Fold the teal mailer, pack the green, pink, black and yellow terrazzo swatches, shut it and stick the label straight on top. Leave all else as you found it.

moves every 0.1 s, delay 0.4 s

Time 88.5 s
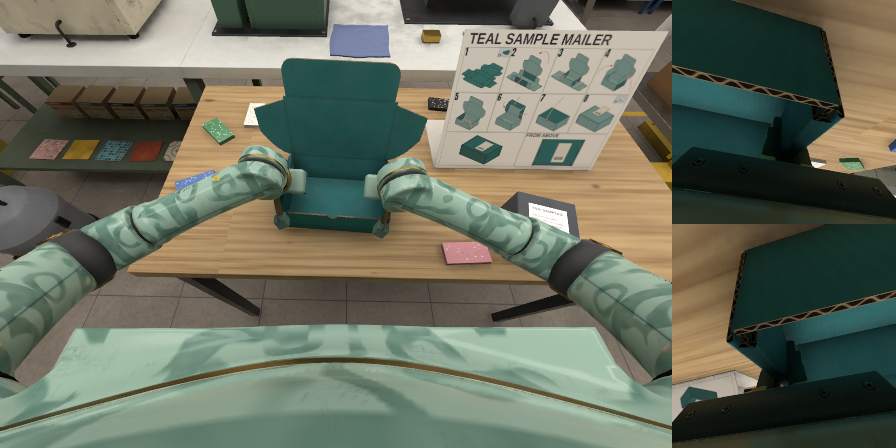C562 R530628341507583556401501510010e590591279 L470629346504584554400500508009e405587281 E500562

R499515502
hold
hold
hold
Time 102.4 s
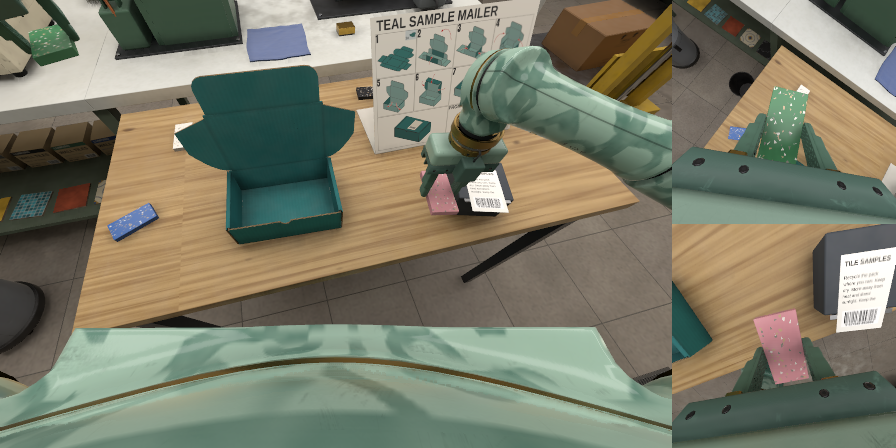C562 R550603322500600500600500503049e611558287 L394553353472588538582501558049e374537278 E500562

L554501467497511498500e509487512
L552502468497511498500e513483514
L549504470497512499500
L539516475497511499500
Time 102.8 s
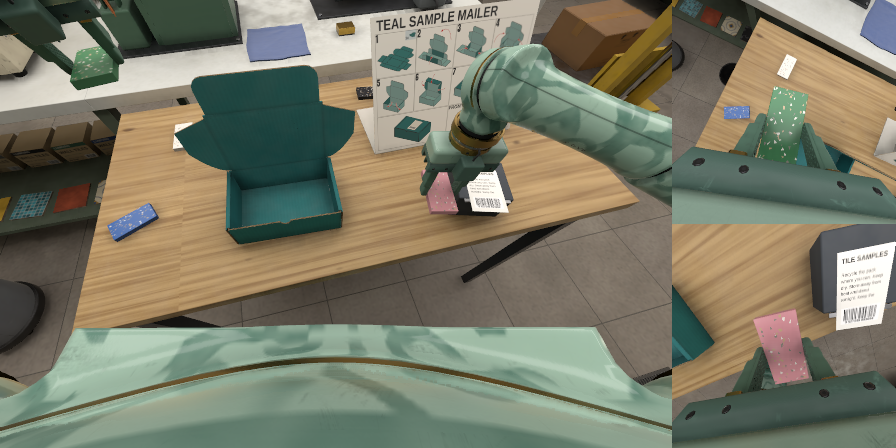C562 R550603322500600499600500501049e611558287 L414553341480590539590501544049e374532278 E500562

L527530483497509499500
R500499500 L514544492498508499500
L505554497498508499500e498547497
L501558498498507499500e497553491
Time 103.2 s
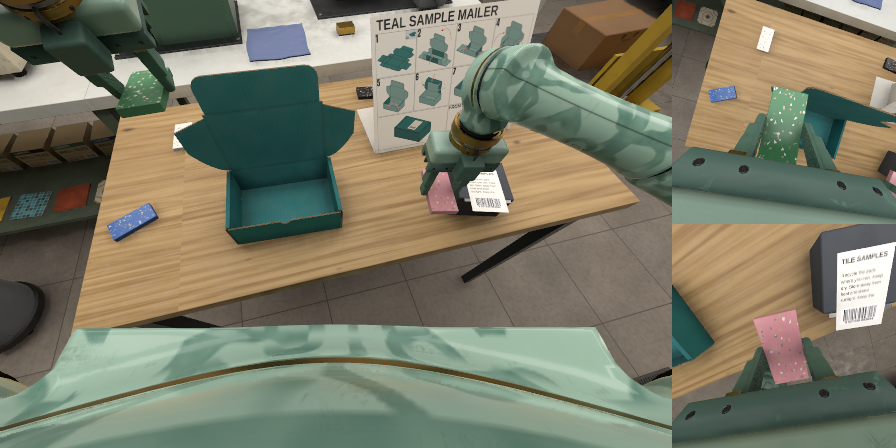C562 R550603322500600500600500501049e611557287 L436553328488591539596501528049e379526284 E500562

L499558499499507499500
L499556499499507500500
L500553499499506500500
L500541499499505500500
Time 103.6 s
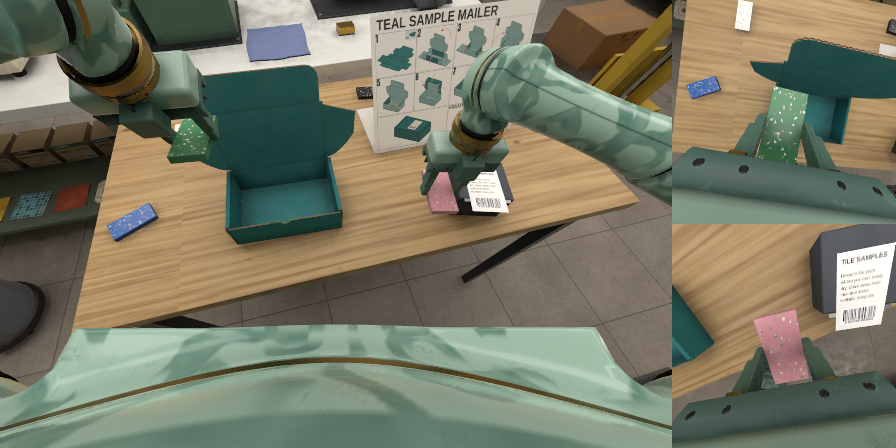C562 R550603322500600500600500501049e611557287 L446571322494593536599501513049e381539286 E500562

L500526499
L500512499
hold
L500500499500501500500
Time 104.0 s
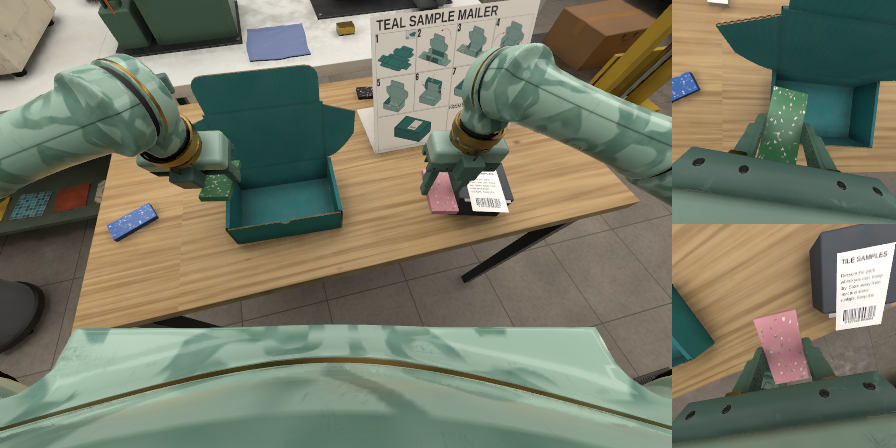C562 R550603322500600500600500501049e611557287 L446596322498594535600501504049e380558280 E500562

hold
hold
hold
hold
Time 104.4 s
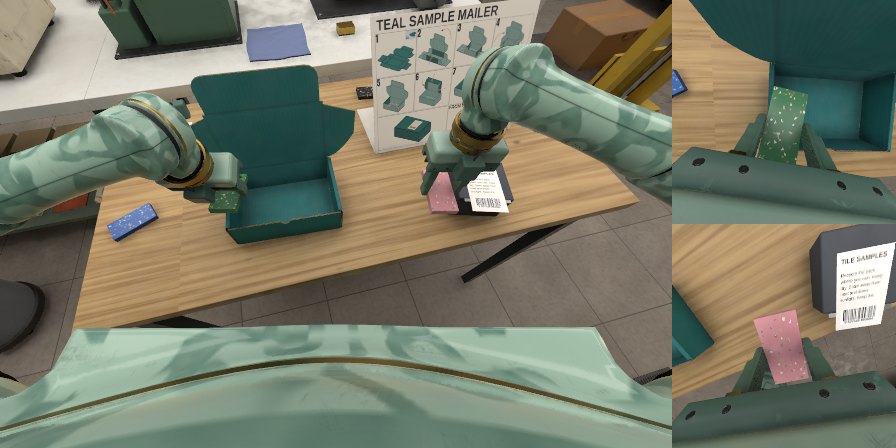C562 R550603322500600500600500501049e611557287 L446603322499594534600500501049e380562277 E500562

B497502504
B488507519
B478513536
L497498496501500499500 B471516547
B471516547
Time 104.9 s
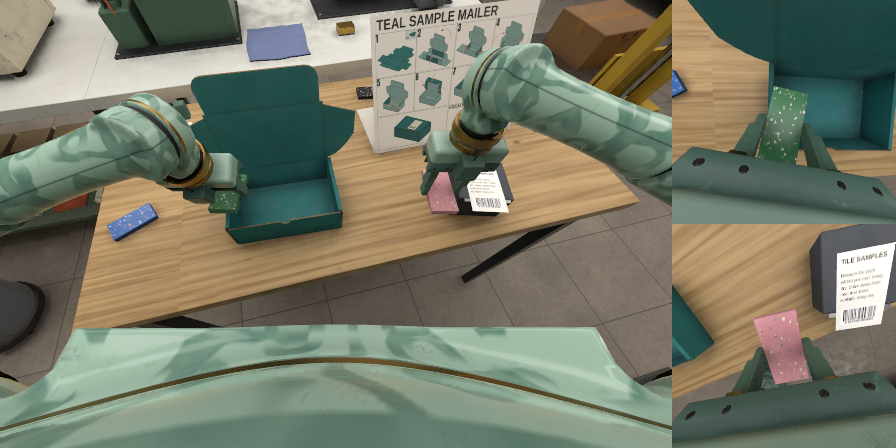C562 R550603322500600500600500501049e611557287 L446603322499594534600500500049e380562277 E500562

B477513537
B488507520
R503501502500501501500
hold
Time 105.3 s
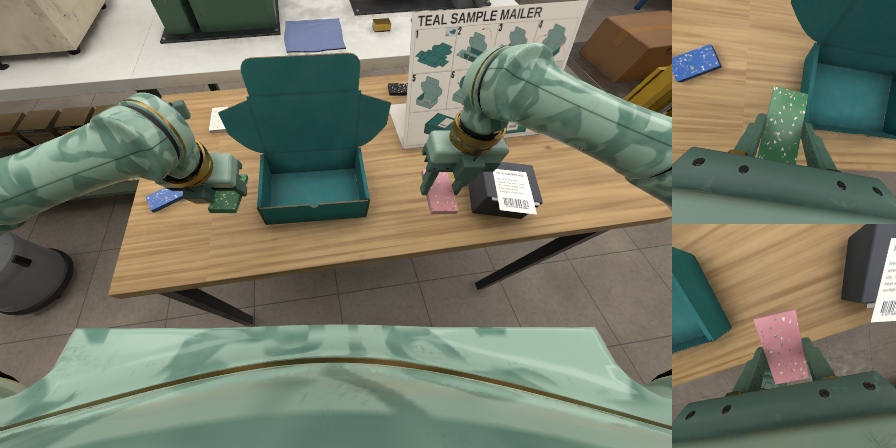C562 R551603322500600500600500501049e614557286 L446603322500594534600500500049e382562281 E500562

hold
hold
hold
hold
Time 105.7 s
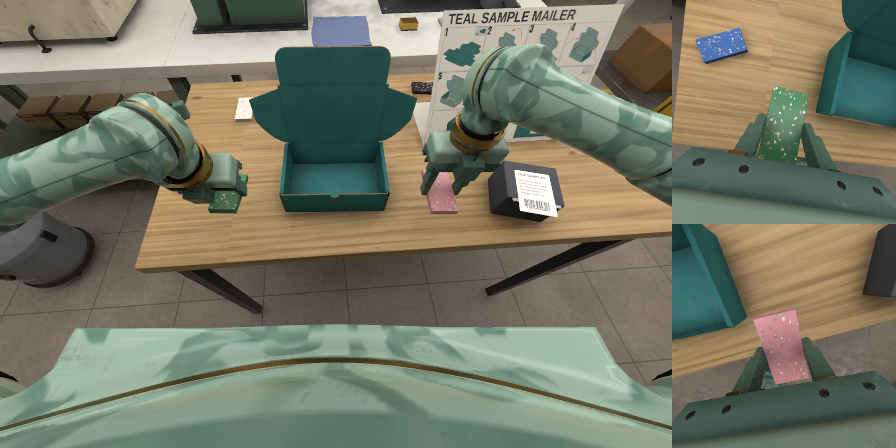C562 R550603322500600500600500500049e611557286 L446603322500594534600500500049e379562276 E500562

R494499505
R484499511
R472499520
R462499528
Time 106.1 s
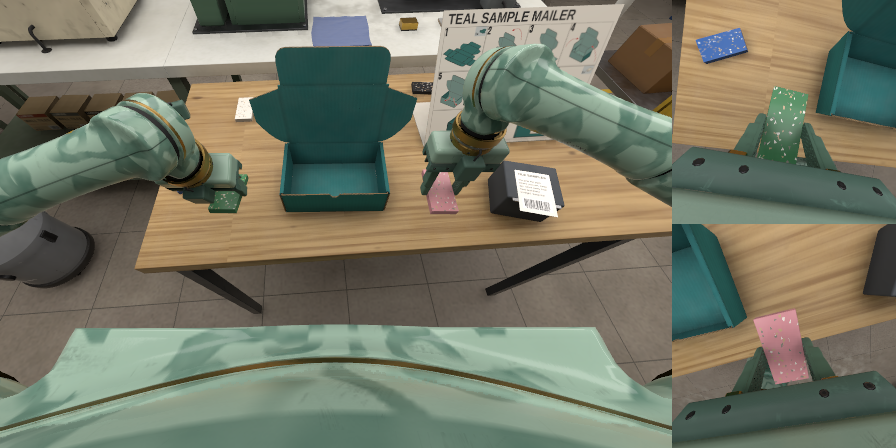C562 R551603322500600500600500500049e612557287 L446603322500594534600500500049e380562277 E500562

R456498532501499500500
R454498533e450503526
R454499533e448504522
R456503531e449503517
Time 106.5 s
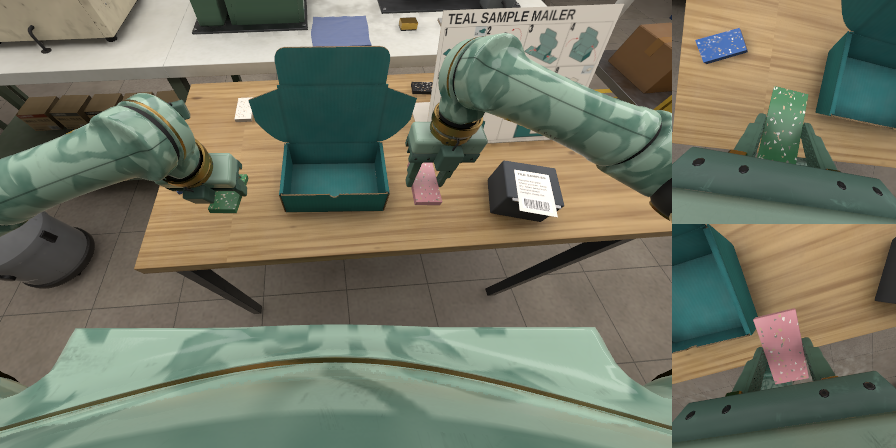C562 R542603329500600499600500500049e605558292 L446603322500594534600500500049e380562277 E500562

R463512526e454507510
R470522519502499500500
R479532511
R487539505
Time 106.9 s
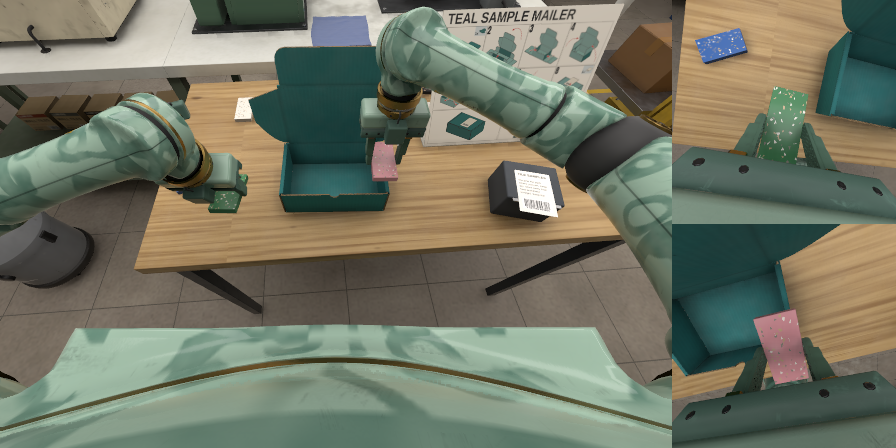C562 R522603343500600499600500501049e584558304 L446603322500594534600500500049e380562277 E500562

R494541502501500501500
R498539501
R499532500
R500524499
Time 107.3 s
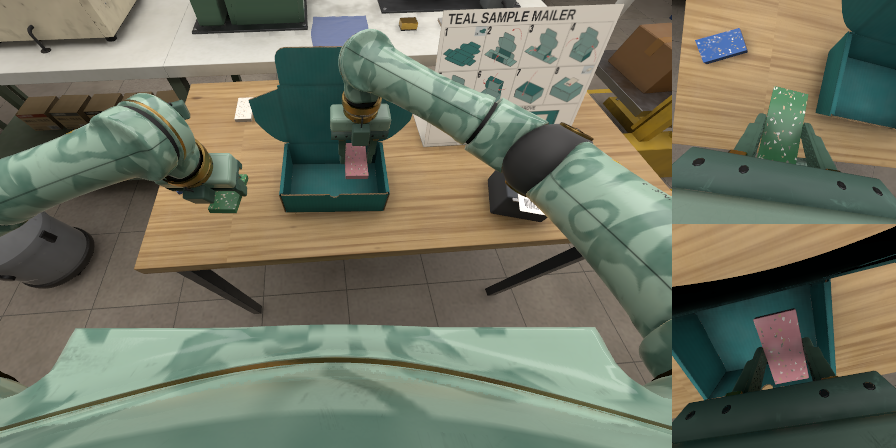C562 R511615351501600499600499502049e567563306 L446603322500594534600500500049e380562277 E500562

R500514499
R500507499500500500512
R501503500
hold
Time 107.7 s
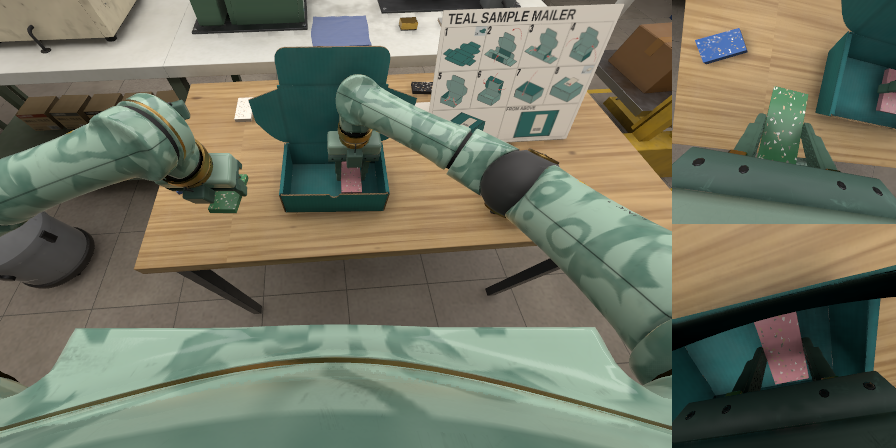C562 R510631351500600500600500502049e562571303 L446603322500594534600500500049e380562277 E500562

hold
R500499499
hold
hold
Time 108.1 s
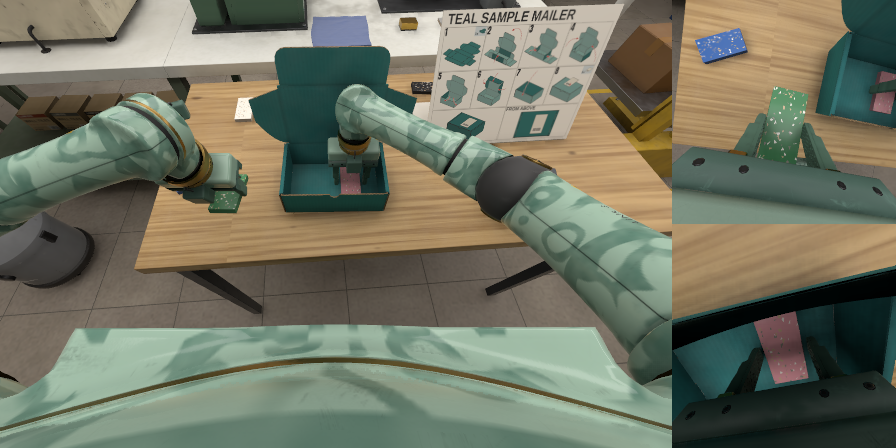C562 R510634351500600500600500502061e561573302 L446603322500594534600500500049e380562277 E500562

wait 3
L499499499
hold
hold
L500499499
hold
R500499500
